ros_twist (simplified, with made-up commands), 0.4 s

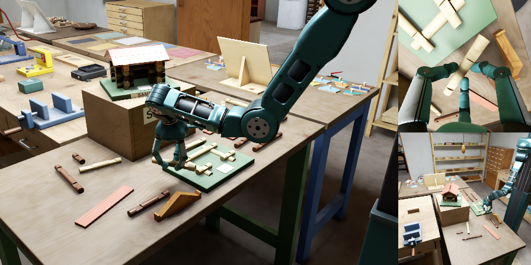R 493 61 79, 0 1 -100, -29 96 1, 26, tips 0 -22 153, 18 11 152, -18 10 152. Base. Camera -136 782 648, 53 -72 -44, -80 -60 1

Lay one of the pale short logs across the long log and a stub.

twist: {linear: {x: -0.015, y: -0.186, z: -0.022}, angular: {x: 0.00, y: -0.01, z: -0.82}}
gripper: {position: 0.012}
thumb: {thumb_x: 0.000, thumb_y: 0.002, thumb_z: -0.003}
index: {index_x: 0.000, index_y: 0.000, index_z: 0.000}
middle: {middle_x: 0.000, middle_y: 0.000, middle_z: 0.000}
cmd_vel: {linear: {x: 0.000, y: 0.000}, angular: {z: 0.000}}
